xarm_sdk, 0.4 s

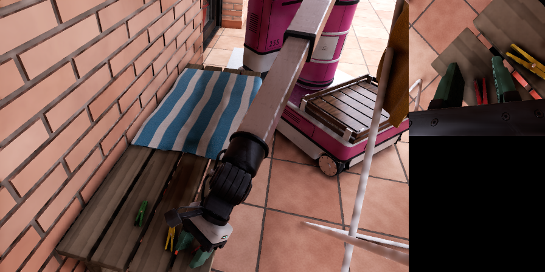R 619 -1131 29, 10 -58 -81, -98 -18 0, 40. Camera 901 -1257 623, -66 38 -65, 49 87 0
arm.set_servo_cartesian([618.7, -1130.6, 28.6, 179.7, -35.9, -79.5])
arm.set_gripper_position(366)

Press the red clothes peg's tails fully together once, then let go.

arm.set_servo_cartesian([607.8, -1070.6, 76.8, 179.8, -32.5, -79.5])
